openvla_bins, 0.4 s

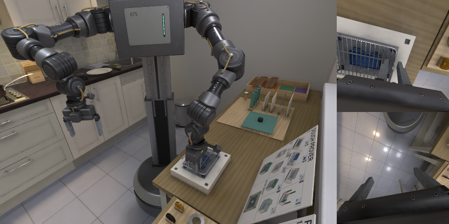R -346 88 752, 6 88 47, 100 -4 -5, 110. L 126 249 792, 7 88 47, -60 41 -68, 23. Base. Camera 1413, -6 -88 -47

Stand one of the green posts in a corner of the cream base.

128 128 128 128 128 128 255 133 95 118 128 124 126 93 128 128 128
